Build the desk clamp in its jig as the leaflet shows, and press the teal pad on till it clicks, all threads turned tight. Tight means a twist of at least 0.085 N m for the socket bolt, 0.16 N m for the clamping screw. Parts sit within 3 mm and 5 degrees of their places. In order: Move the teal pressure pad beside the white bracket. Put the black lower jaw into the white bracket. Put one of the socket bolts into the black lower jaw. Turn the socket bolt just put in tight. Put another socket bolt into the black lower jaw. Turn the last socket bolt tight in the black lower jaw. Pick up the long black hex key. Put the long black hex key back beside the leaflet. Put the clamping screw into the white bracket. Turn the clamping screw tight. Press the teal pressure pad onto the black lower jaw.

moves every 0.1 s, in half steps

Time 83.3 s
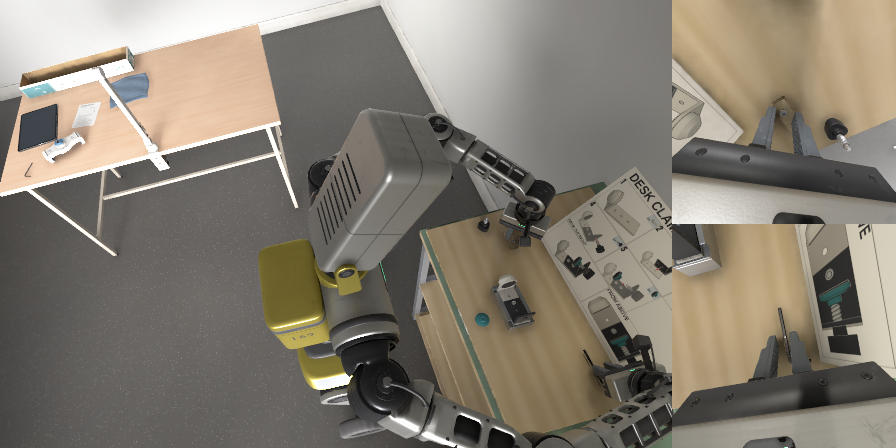C559 R624763299490591541597500524017e563703251 L595766387500600500415500553025e537694426

L502514499
L500510500
L500506500
hold
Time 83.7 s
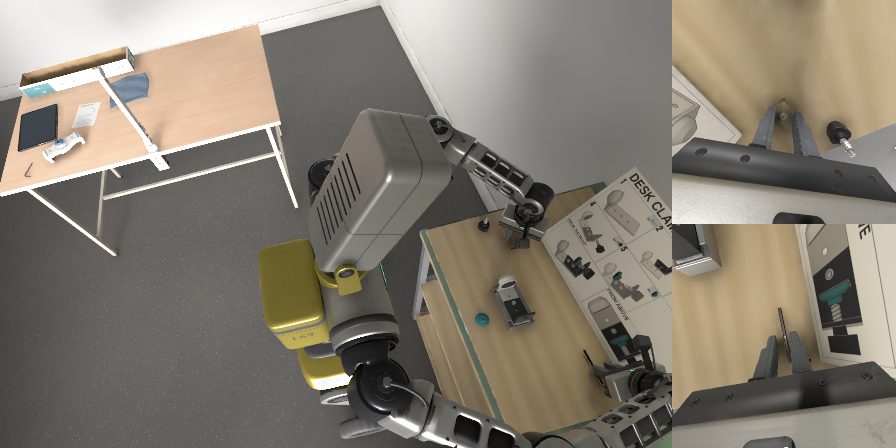C559 R624763299490591541597500524017e563703251 L595768387500600500415500553025e537695425

hold
L499500498500500500476
hold
L500500500
hold
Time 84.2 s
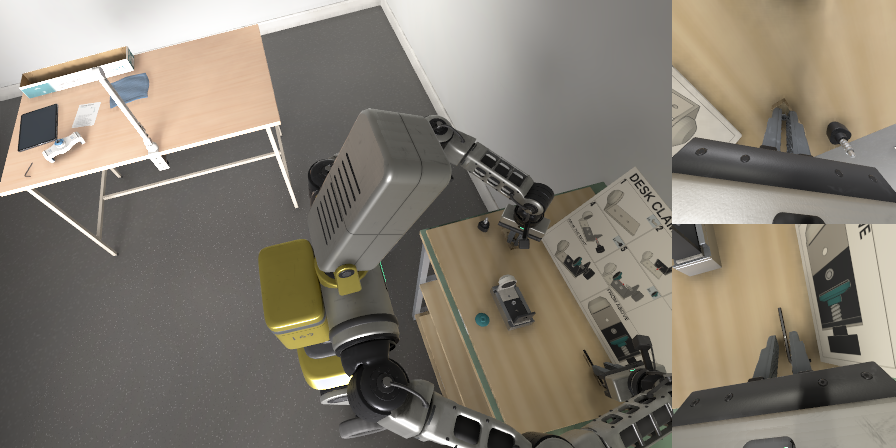C559 R624763299490591541597500524017e563703251 L595768387500600500415500553009e537695425

hold
hold
L500488500
L501474497500498500500
L498456481500488500500
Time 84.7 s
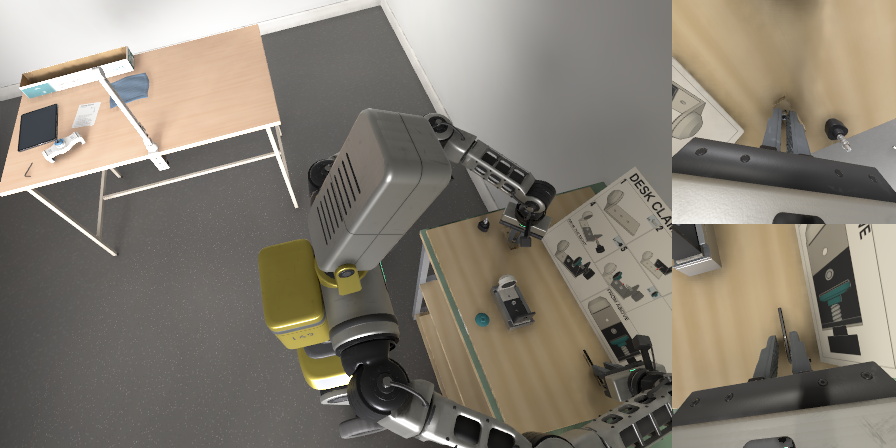C559 R624763299490591541597500524017e563703251 L595765386500600500414500552009e537694426

L491446460500474500500
L486444430500454500500
L481450403500436500500
L480456391501426502500
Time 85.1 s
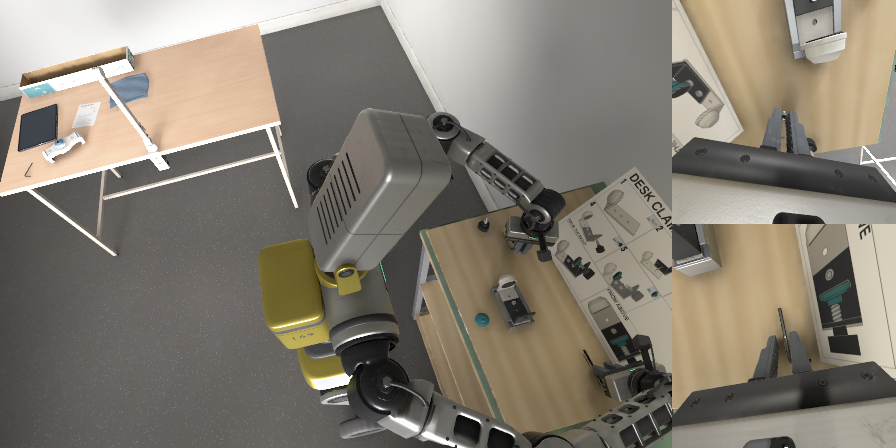C559 R624763299490591541597500524017e563703251 L592753370500600501401500516009e540689421

L478460387501422502500e529476437
L477464385498422501500
L477474385499422498500
L480494391500424500500
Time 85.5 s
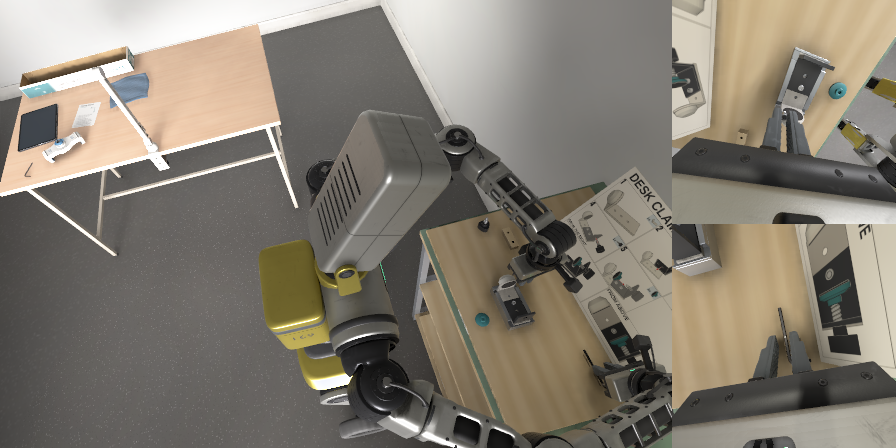C559 R624763299490591541597500524017e563703251 L587747345500600501408500460009e546685406

L483520403500432500500
L488550440497458499500
L495566478
L500558500
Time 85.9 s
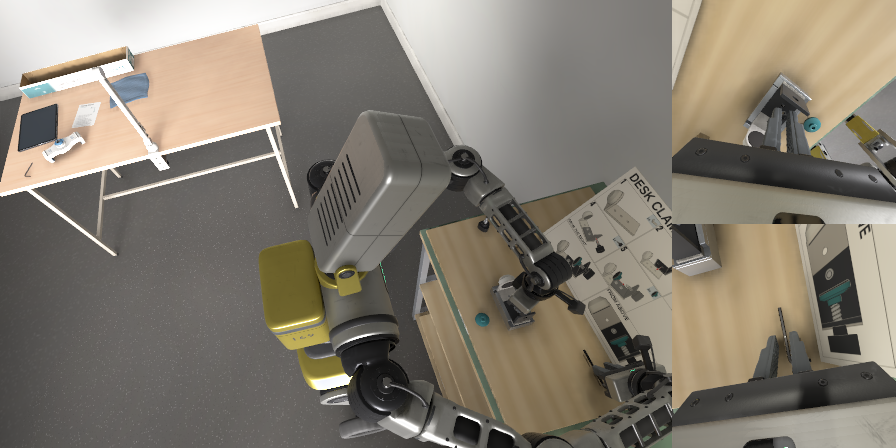C559 R624763299490591541597500524017e563703251 L585757335500600500421500438009e548690395

L500536500500500500500
L500516500
hold
hold
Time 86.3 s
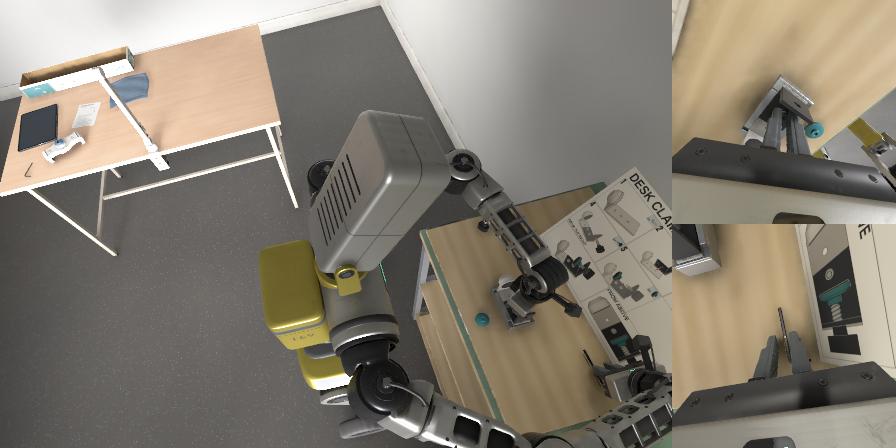C559 R624763299490591541597500524017e563703251 L585760335500600500421500438009e548692395

L500500500
L500502500500496500500
L501504502500470500500
L502506504500448500500
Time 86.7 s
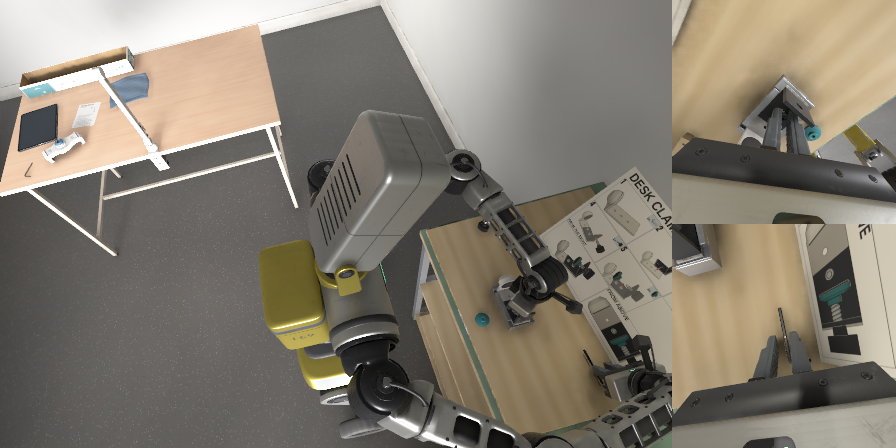C559 R624763299490591541597500524017e563703251 L585761335500600500431500428009e548692395

L501504502500452500500
L500502500500470500500
L500504500500486500500
L500506500
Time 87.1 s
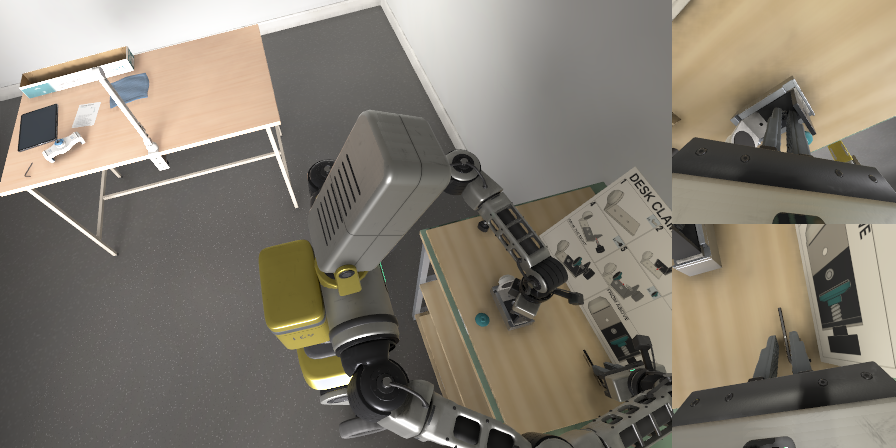C559 R624763299490591541597500524017e563703251 L586762335500600500447500415009e548693395

L500508500
L500506500
L501506502
L501504502500508500500
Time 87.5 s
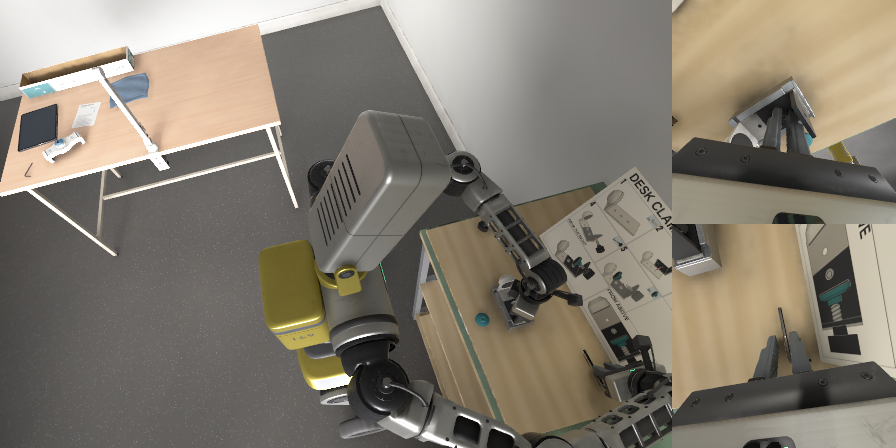C559 R624763299490591541597500524017e563703251 L585763335500600500446500416009e548694395

L501504502500550500500
L501504502500594500500
L501504502500616500500
L501504502500622500500
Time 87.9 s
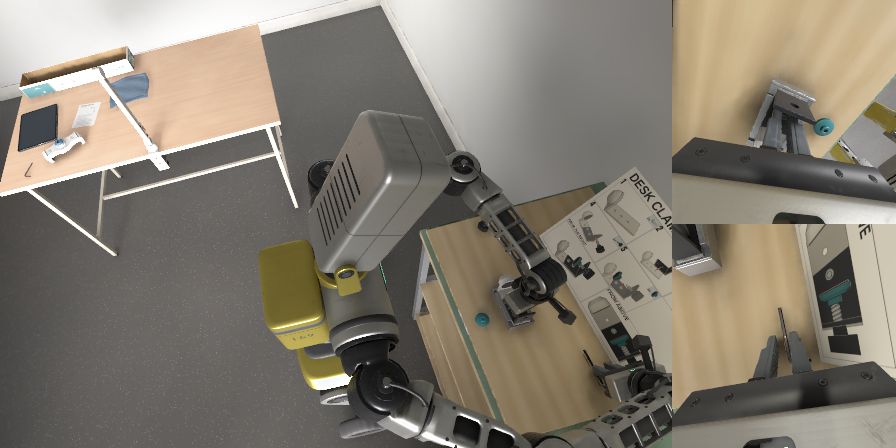C559 R624763299490591541597500524017e563703251 L586763335500600500405500468009e548694395

L501504502502624499500
L501504502502618499500
L501504502500598500500
L501504502500564500510
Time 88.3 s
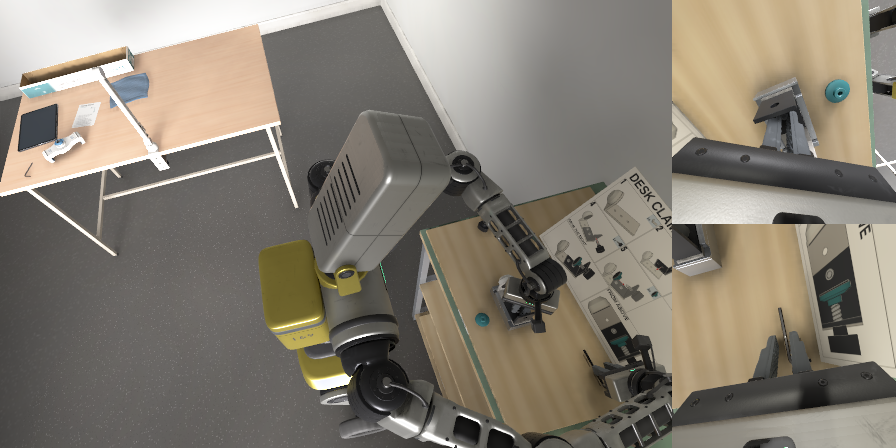C559 R624763299490591541597500524017e563703251 L586763335500600500410500543009e548693394

L501504502500492500505
L499504503500422500500
L499502498500386500500
L499500498500380500500
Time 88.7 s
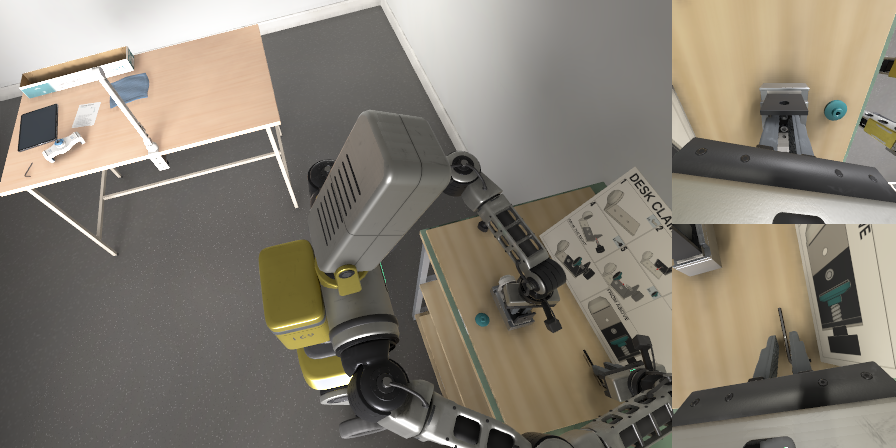C559 R624763299490591541597500524017e563703251 L586764335500600500401500488014e547694395

L500500500500378500500
L501500502500382500500
L500500500500402500500
L500498500500438500486
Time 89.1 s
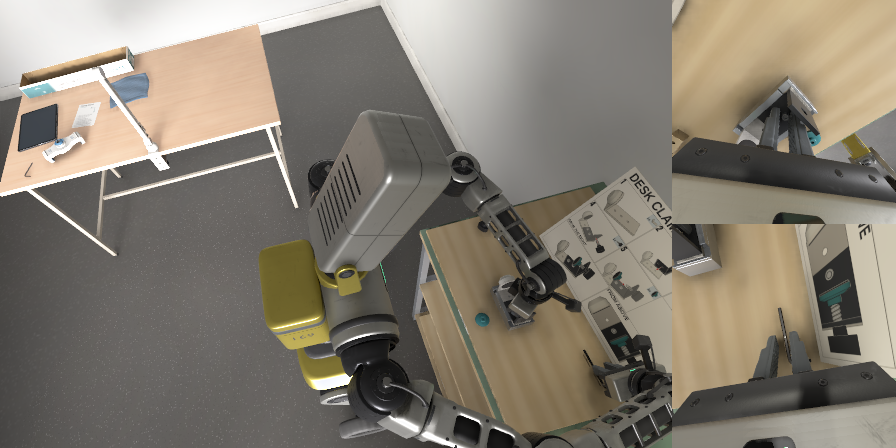C559 R624763299490591541597500524017e563703251 L586764335500600500437500422014e547694395

L500500500500512500500
L501500502500580500500
L501500502500614500500
L501500502500620500500
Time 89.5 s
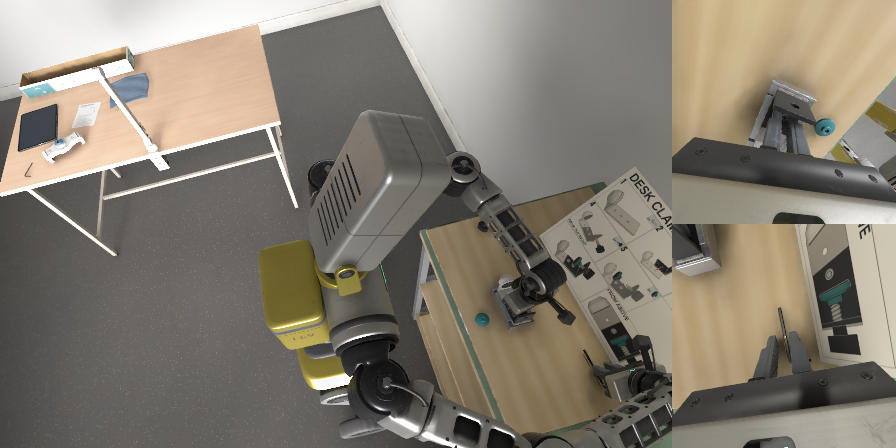C559 R624763299490591541597500524017e563703251 L586764335500600500405500469009e547694395

L500500500500622500500
L500500500500618500500
L500500500500598500500
L500500500500562500510
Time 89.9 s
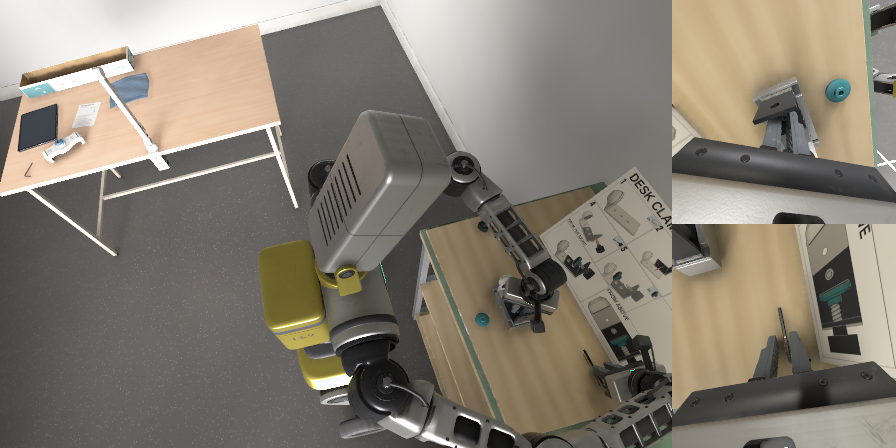C559 R624763299490591541597500524017e563703251 L586764335500600500410500544010e548694394

L500500500500488500505
L500500500500420500500
L500500500500386500500
L500500500500380500500
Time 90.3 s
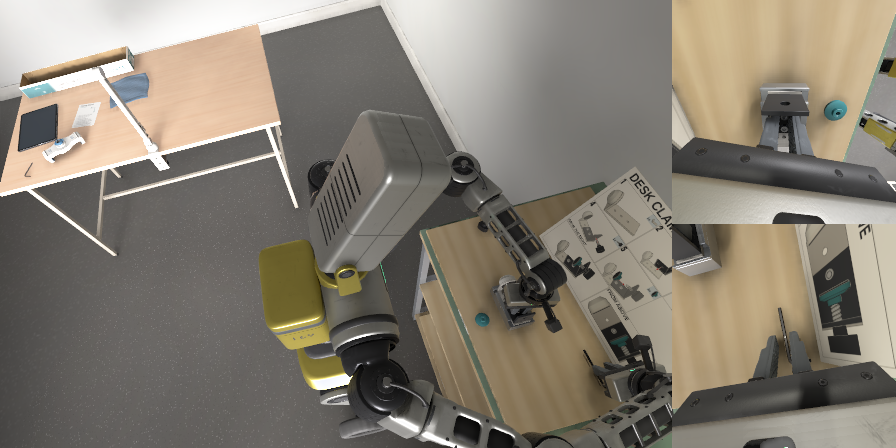C559 R624763299490591541597500524017e563703251 L586764335500600500401500488014e547694394

L500500500500378500500e500494500
L500500500500382500500
L500500500500404500500
L498500501500438500486
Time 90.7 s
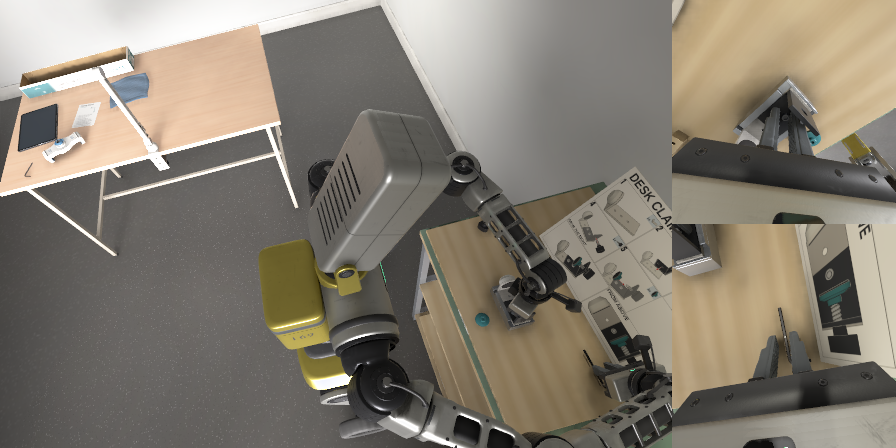C559 R624763299490591541597500524017e563703251 L586764335499600500437500423014e548694394

L500500500500510500500
L500500500500580500500
L503500501499614498500
L500500500499622498500
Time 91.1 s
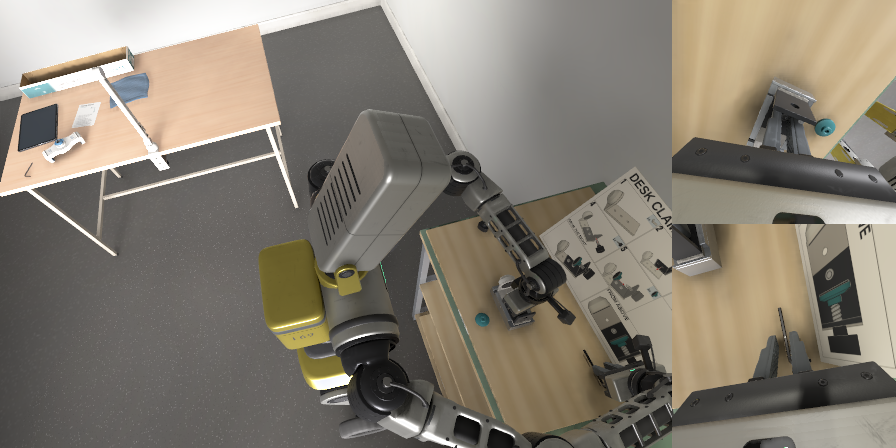C559 R624763299490591541597500524017e563703251 L586764335500600500405500468009e547694395

L500500500502622499500
L500500500502618499500
L500500500500596500500
L500500500500570500510
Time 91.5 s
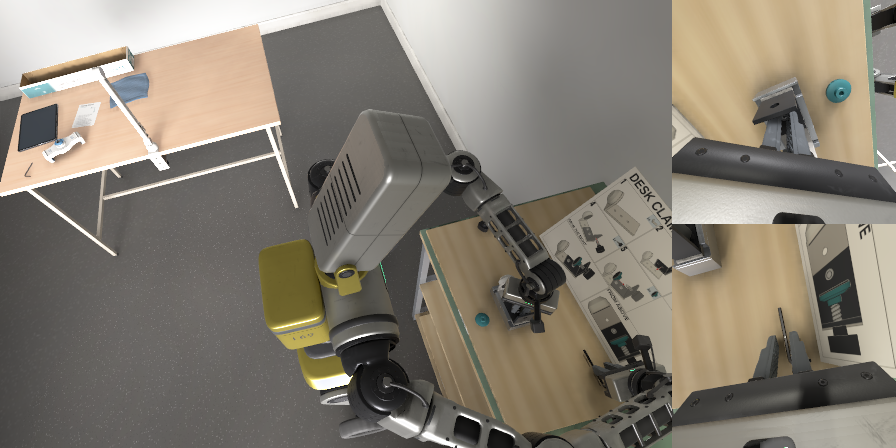C559 R624763299490591541597500524017e563703251 L586764335500600500410500544010e548693394

L500500500500540500505
hold
hold
hold
hold
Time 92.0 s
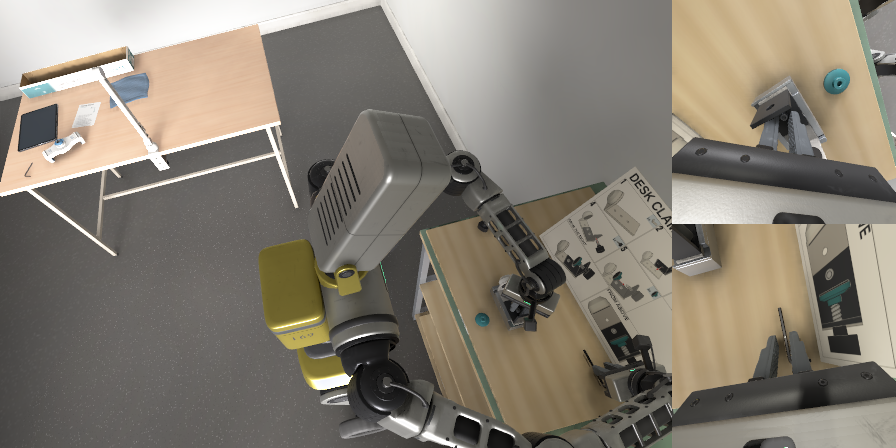C559 R624763299490591541597500524017e563703251 L586764335500600500416500554014e548693395

hold
L499498498500450500500
L501498497500400500500
L499498498500380500500
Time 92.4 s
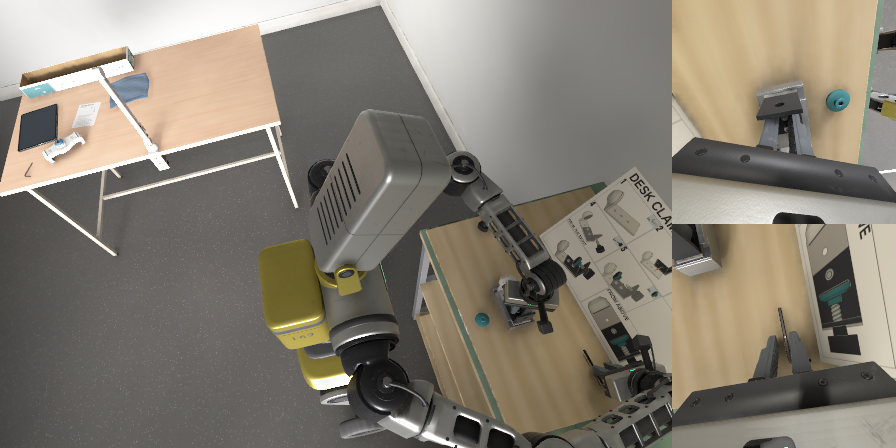C559 R624763299490591541597500524017e563703251 L586763335500600500401500510014e548693394

L500500500500380500500
L501500502500378500500
L500502500500382500500
L500500500500404500500
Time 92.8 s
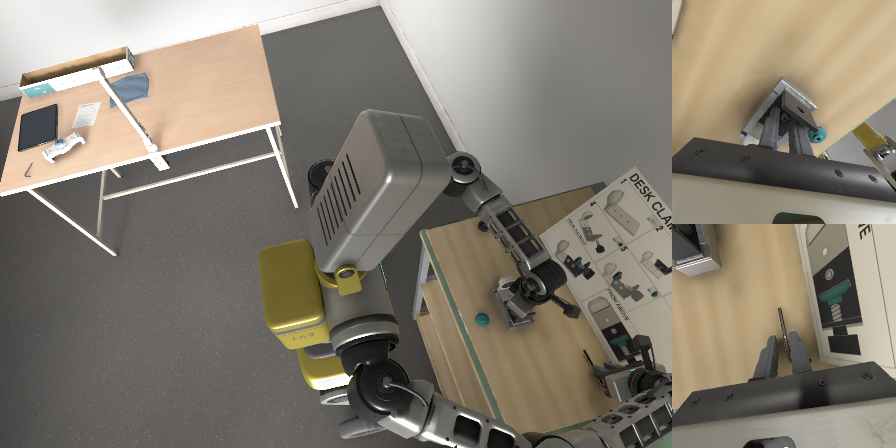C559 R624763299490591541597500524017e563703251 L586764335500600500428500431014e548694394

L500500500500438500486
L500500500500510500500
L501500502500580500500
L501500502500614500500
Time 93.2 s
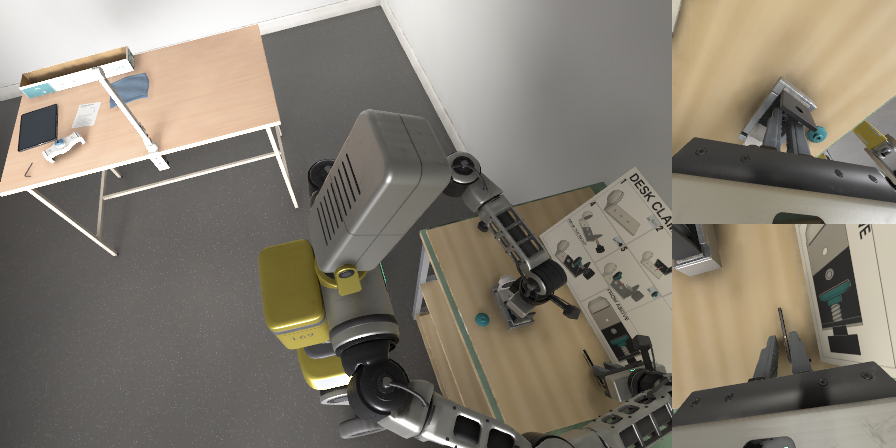C559 R624763299490591541597500524017e563703251 L586763335500600500415500448009e548694394

L500500500500620500500
L500500500500622500500
L502500499500618500500
L502500499500598500500
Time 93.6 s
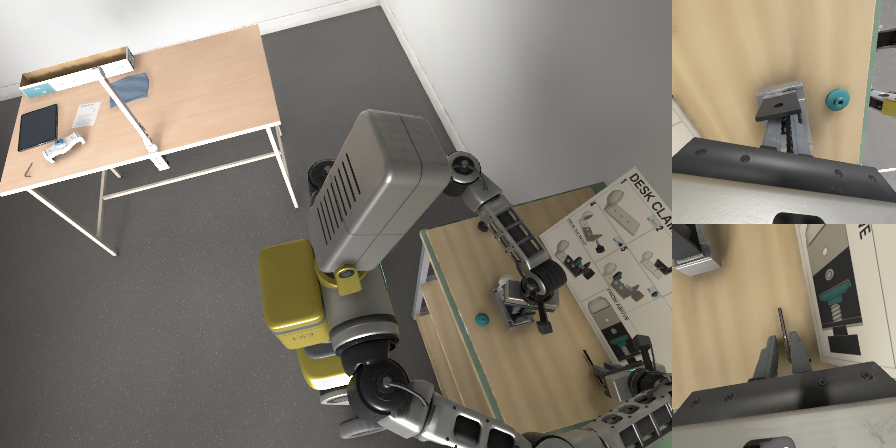C559 R624763299490591541597500524017e563703251 L586764335500600500405500531009e548694394

L500500500500562500510
L500500500500488500505
L500500500500420500500
L500500500500386500500
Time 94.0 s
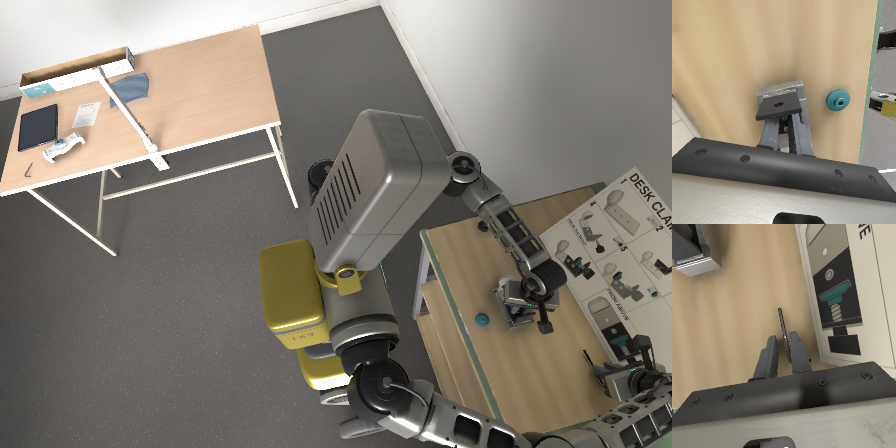C559 R624763299490591541597500524017e563703251 L586764335500600500401500510014e548694394

L500500500500378500500
L500500500500378500500
L500500500500384500500
L498500501500404500500
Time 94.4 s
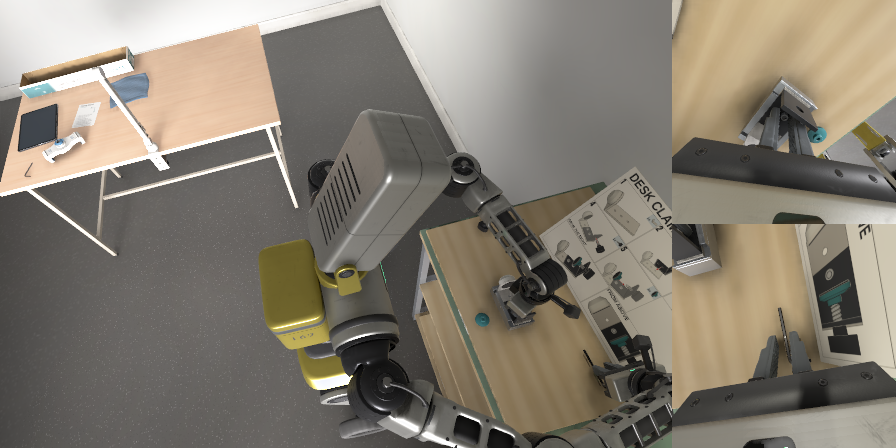C559 R624763299490591541597500524017e563703251 L586763335500600500421500438014e547694394

L498500501500436500486
L500500500500510500500
L502502499500580500500
L502502499500614500500
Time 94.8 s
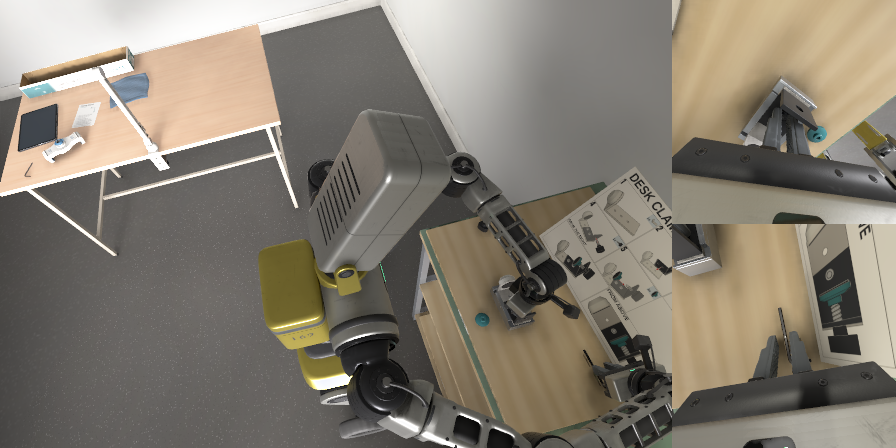C559 R624763299490591541597500524017e563703251 L586763335500600500415500448009e547694394

L502500499499622498500
L502502499500622500500
L502502499500618500500
L499500498500598500500
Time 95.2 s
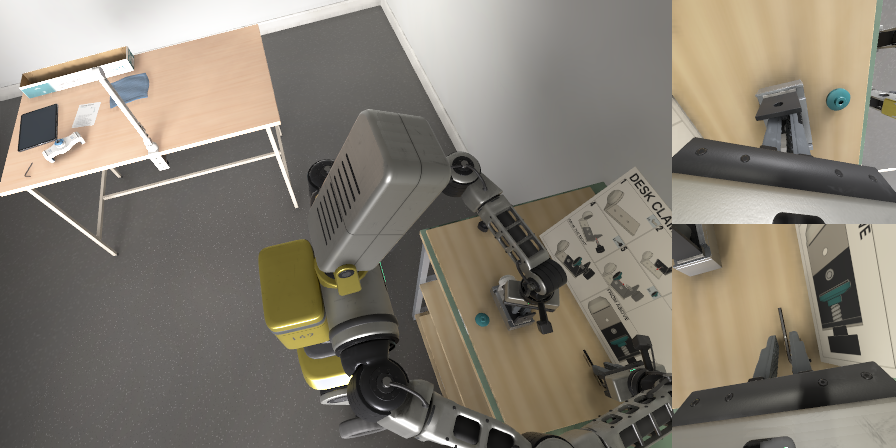C559 R624763299490591541597500524017e563703251 L586764335500600500405500531009e548694394

L499500498500564500510
L499500498500490500505
L500500500500418500500
L502500499500384500500
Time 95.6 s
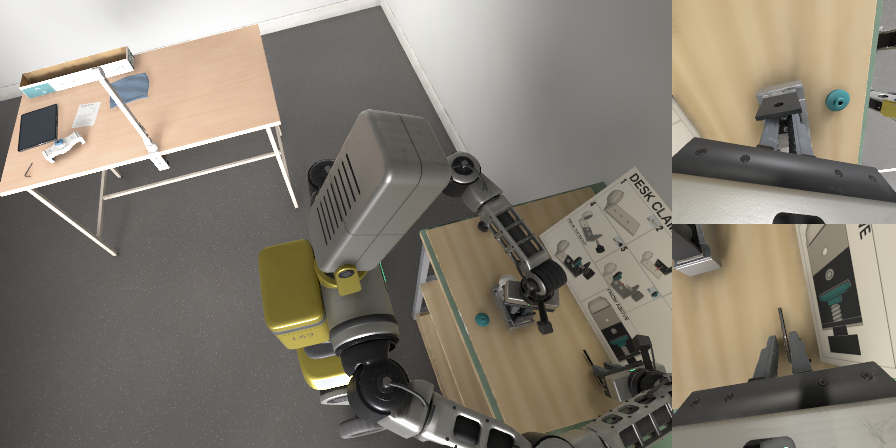C559 R624763299490591541597500524017e563703251 L586764335500600501401500510014e548694394

L500500500500378500500
L498500501500378500500e499498503
L498500501500382500500
L501500502499404498500
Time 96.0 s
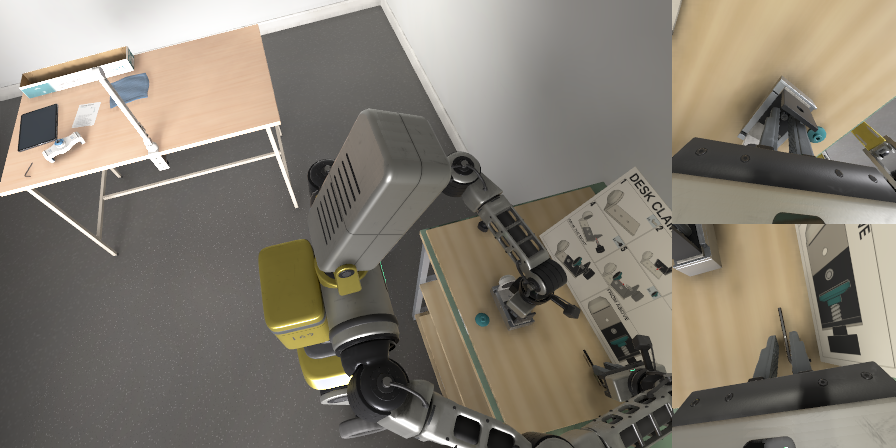C559 R624763299490591541597500524017e563703251 L586764335500600500428500431014e547694394

L500502500500438500486
L500500500500510500500
L500500500500580500500
L503500501500614500500
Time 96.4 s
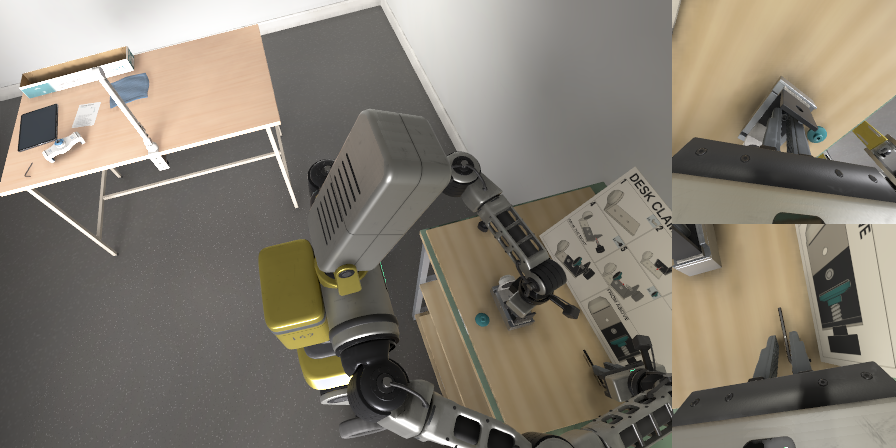C559 R624763299490591541597500524017e563703251 L586764335500600500415500448009e547694394

L502500499500622500500
L502500499500622500500
L502500499500618500500
L499500498500596500500
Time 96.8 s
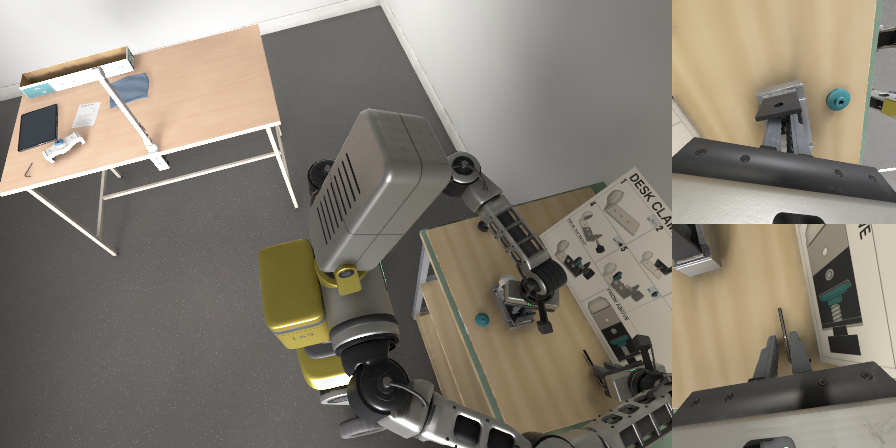C559 R624763299490591541597500524017e563703251 L586764335500600500405500531009e548694394

L499500498500562500510
L500500500500490500505
L500500500500420500500
L500500500500384500500
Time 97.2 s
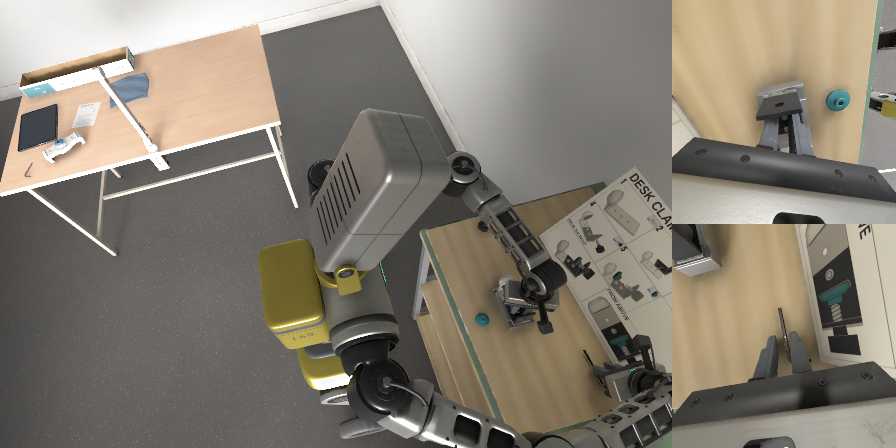C559 R624763299490591541597500524017e563703251 L586764335500600500401500510014e548694394

L500500500500378500500
L500500500500380500500
L500500500500384500500
L498500501500402500500
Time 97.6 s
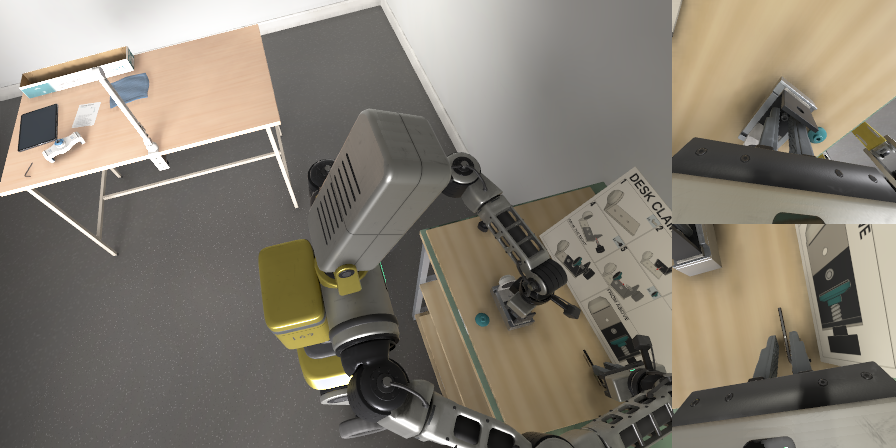C559 R624763299490591541597500524017e563703251 L586764335500600500427500431014e547694394

L498500501500436500486
L500500500500510500500
L503500501500582500500
L502500499500616500500
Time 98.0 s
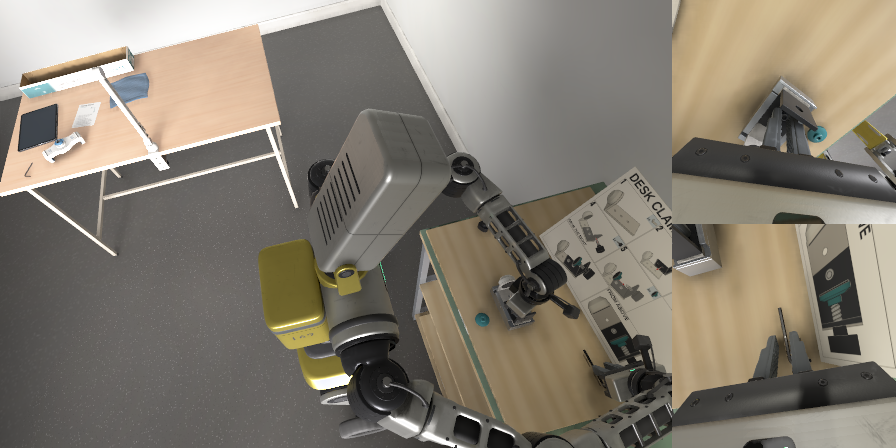C559 R624763299490591541597500524017e563703251 L586764335499600500414500448009e547694394

L502500499499612498500
L502500499499570498500
L500500500500526500500
hold
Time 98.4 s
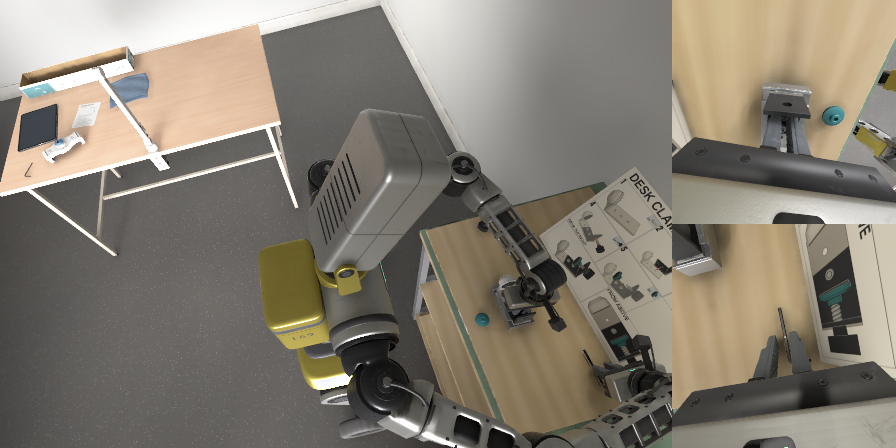C559 R624763299490591541597500524017e563703251 L586764335500600500401500489009e547694394

hold
L500500500500550500500
L500500500500596500500
L500500500500596500500
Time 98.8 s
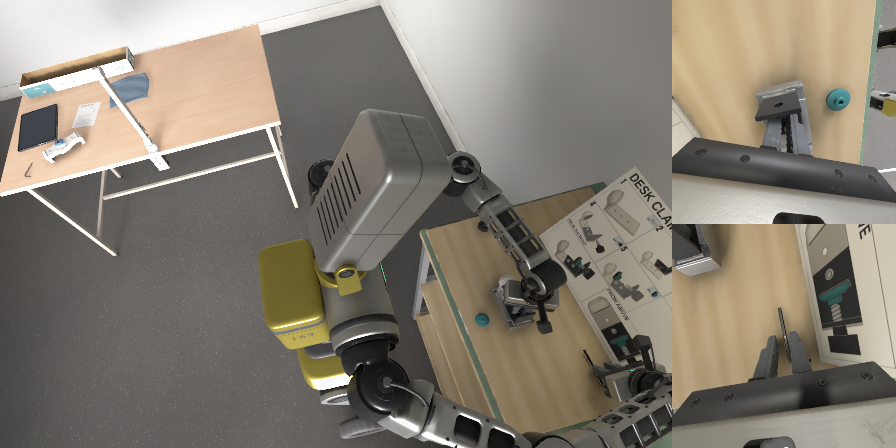C559 R624763299490591541597500524017e563703251 L586764335500600500405500531009e547694394

L500500500500562500510
L500500500500488500505
L500500500500420500500
L500500500500386500500
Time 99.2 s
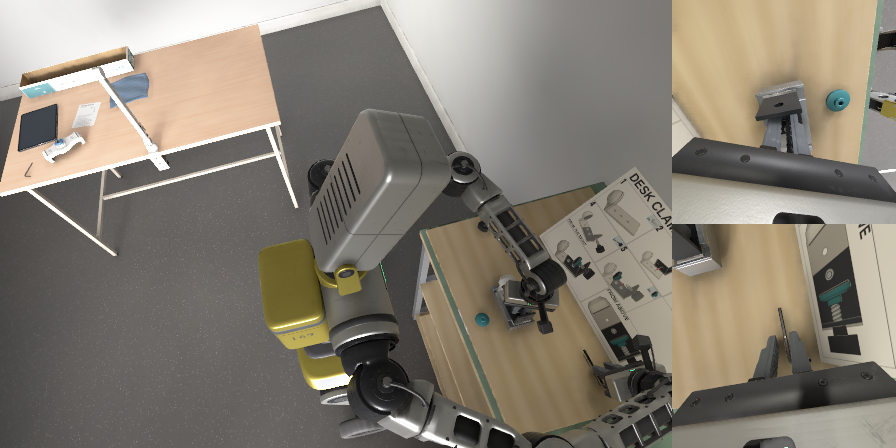C559 R624763299490591541597500524017e563703251 L586764335500600500401500511009e547694394

L500500500500378500500
L500500500500378500500e503494497
L500500500500382500500
L500500500500404500500
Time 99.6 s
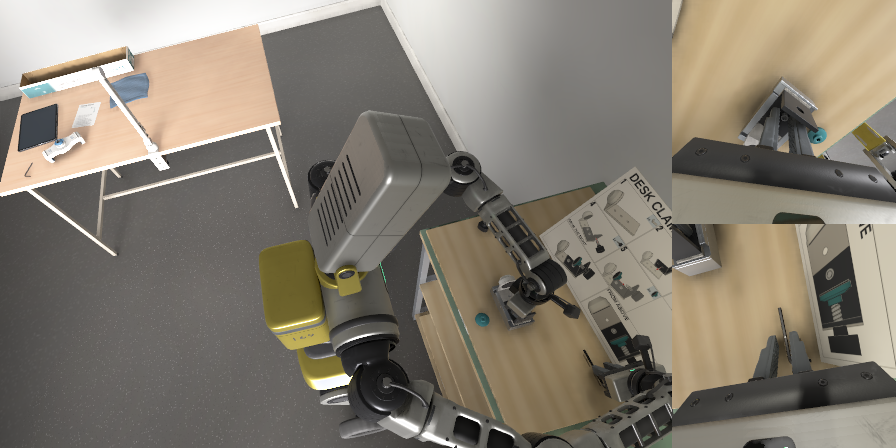C559 R624763299490591541597500524017e563703251 L586764335500600500428500431014e548693394

L498500501500438500486
L498502501500510500500
L501502502500580500500
L501502502500614500500
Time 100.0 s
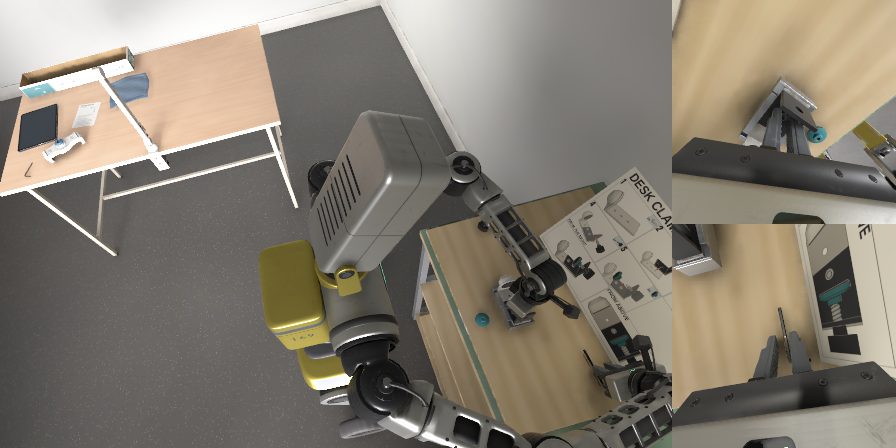C559 R624763299490591541597500524017e563703251 L586764335500600500415500448009e548693394

L500502500500622500500
L500502500500622500500
L500502500500616500500
L500502500500596500500
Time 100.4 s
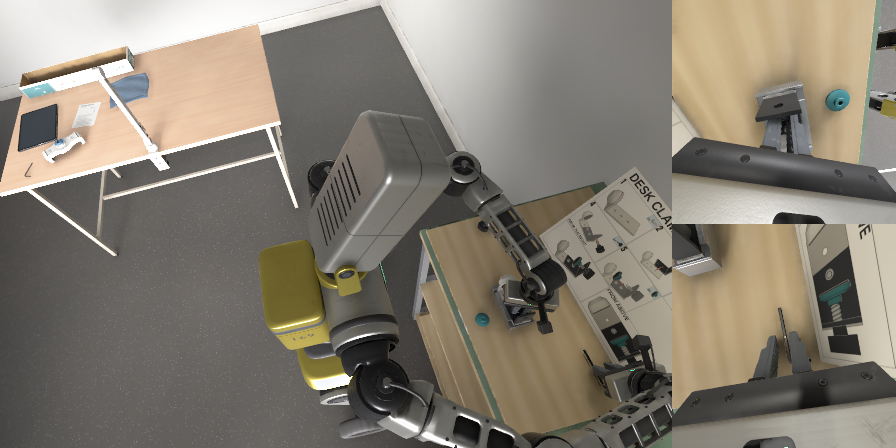C559 R624763299490591541597500524017e563703251 L586764335500600500405500531009e548693394

L500502500500564500510
L500502500500490500505
L502500499499420498500
L502500499500384500500
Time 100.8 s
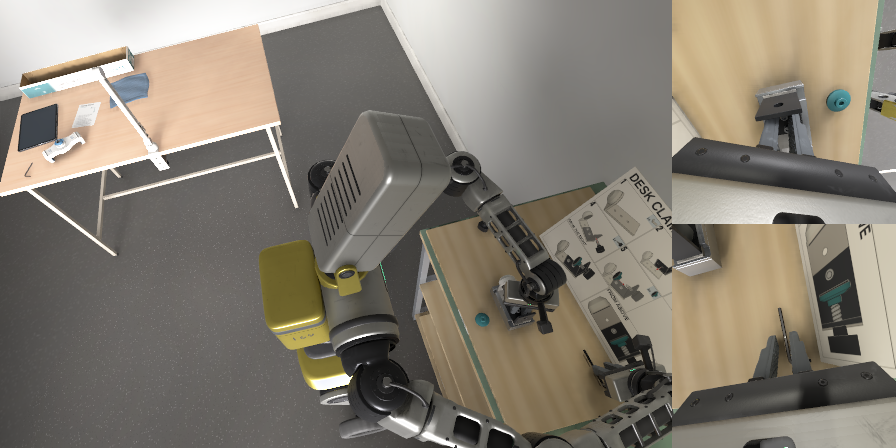C559 R624763299490591541597500524017e563703251 L586764335500600500401500510014e548694394

L500498500500378500500
L497500499500380500500
L499500498500384500500
L500500500500402500500
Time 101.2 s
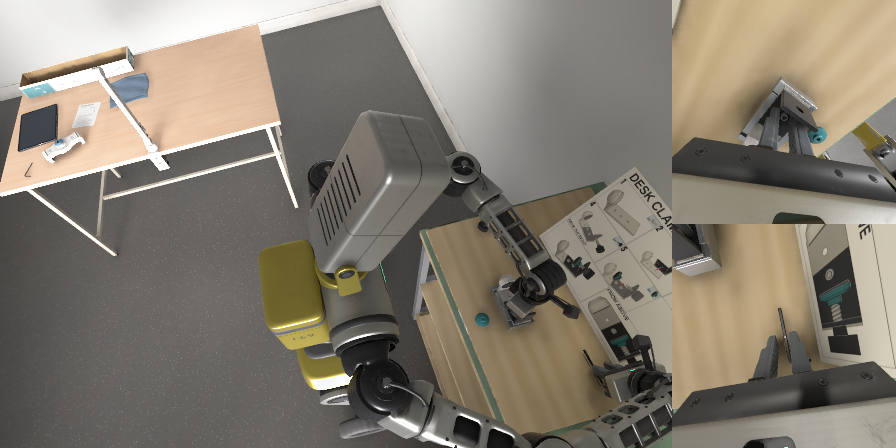C559 R624763299490591541597500524017e563703251 L586764335500600500428500431014e548694394

L500500500500436500486
L500500500500510500500
L500500500500582500500
L501500502500616500500
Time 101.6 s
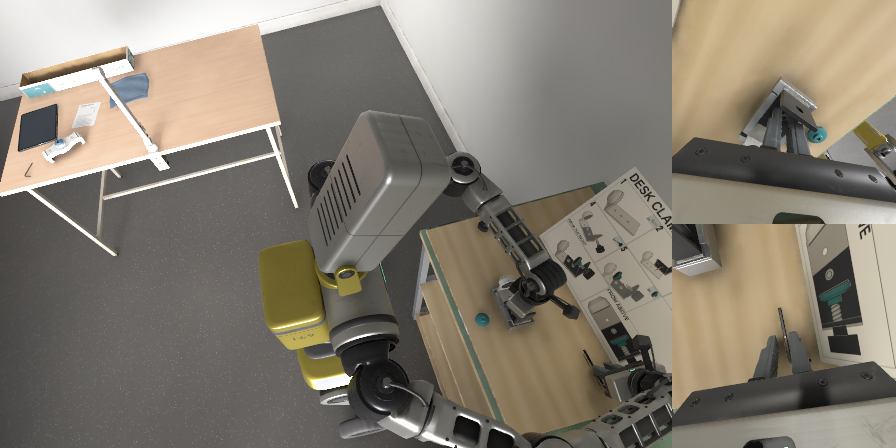C559 R624763299490591541597500524017e563703251 L586764335500600500414500448009e548694394

L500500500500620500500
L500500500500620500500
L500500500500618500500
L500500500500598500500
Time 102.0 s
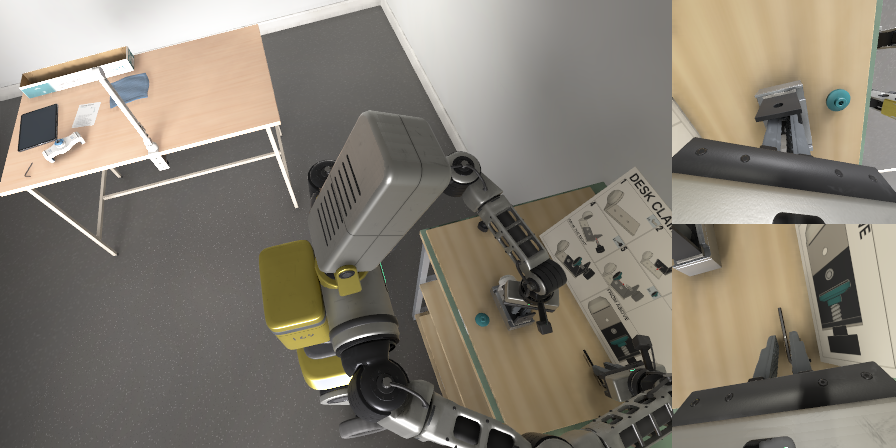C559 R624763299490591541597500524017e563703251 L586764335500600500405500531009e548694394

L500500500500562500510
L500500500500490500505
L500500500500420500500
L500500500500384500500
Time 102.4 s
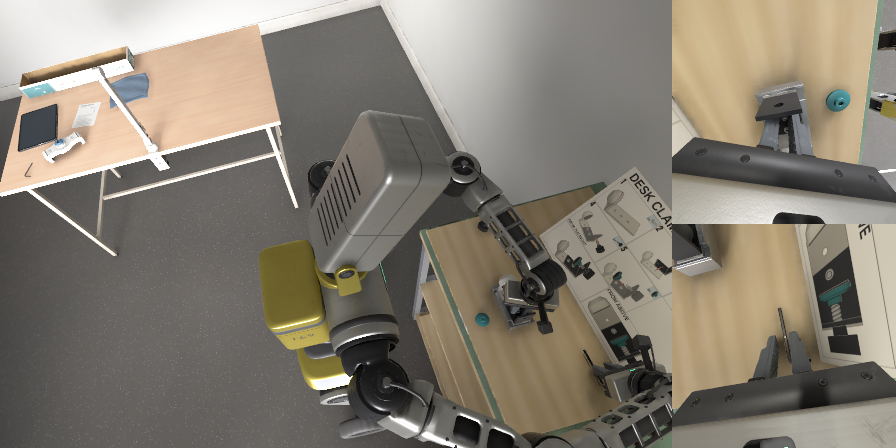C559 R624763299490591541597500524017e563703251 L586764335500600500402500521014e548694394

L500500500500378500500
L500500500500380500500
L500500500500384500500
L500500500500402500500
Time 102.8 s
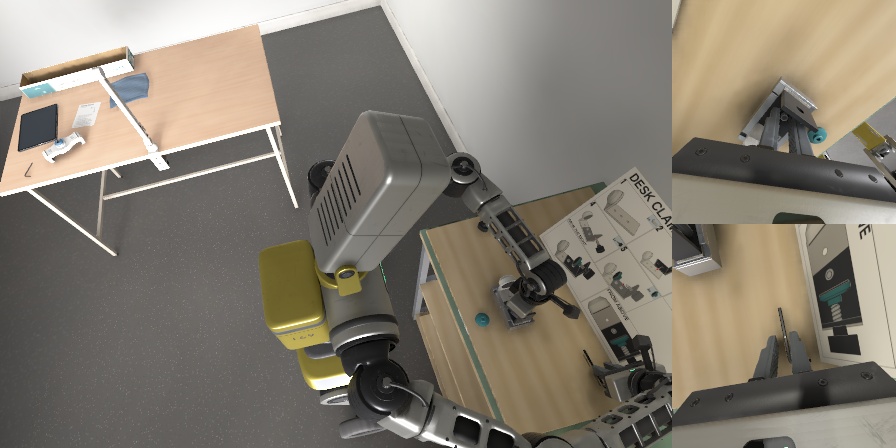C559 R624763299490591541597500524017e563703251 L586764335500600500427500431014e547694394

L500500500500436500486
L500500500500510500500
L501500502500582500500
L501500502500616500500
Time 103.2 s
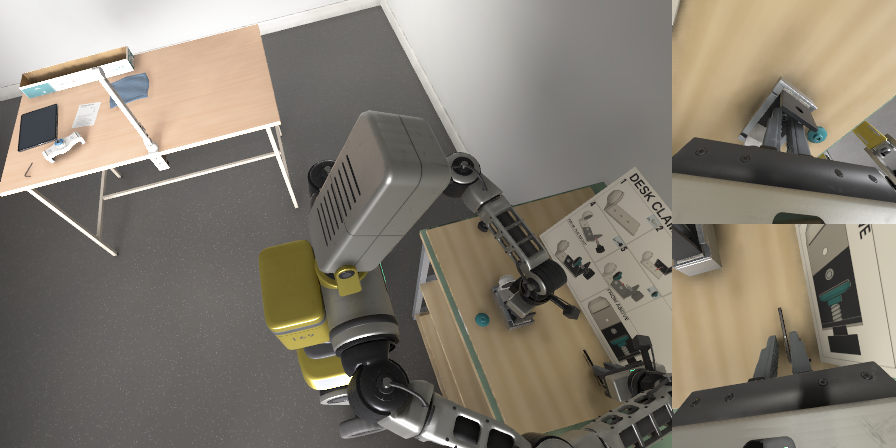C559 R624763299490591541597500524017e563703251 L586764335499600500414500448009e547694394

L500500500500620500500
L500500500500620500500
L500500500500618500500
L500500500500598500500
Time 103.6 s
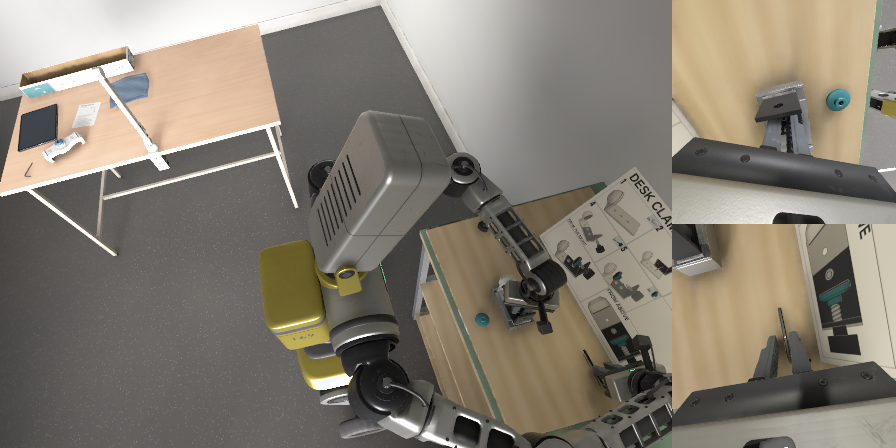C559 R624763299490591541597500524017e563703251 L586764335500600500405500532009e548694394

L500500500500562500510
L500500500500488500505
L502500499499420498500
L502500499500386500500
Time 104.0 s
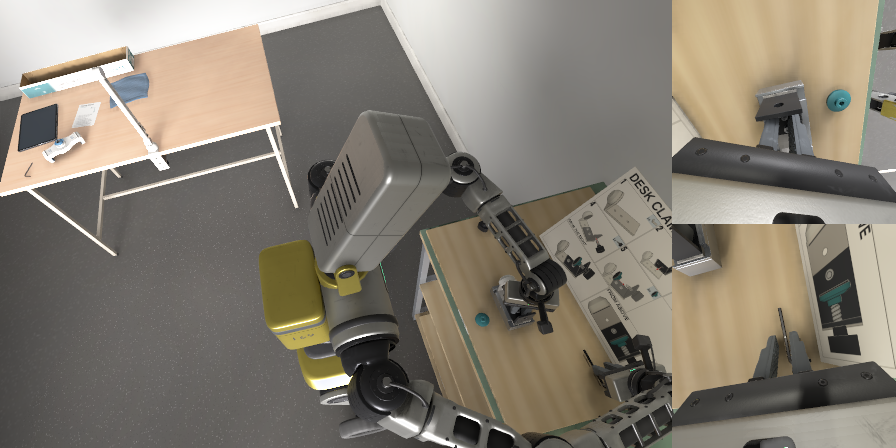C559 R624763299490591541597500524017e563703251 L586764335500600500401500511014e548694394

L500500500500378500500e501494497
L498500501500378500500
L498500501500384500500
L498500501500404500500
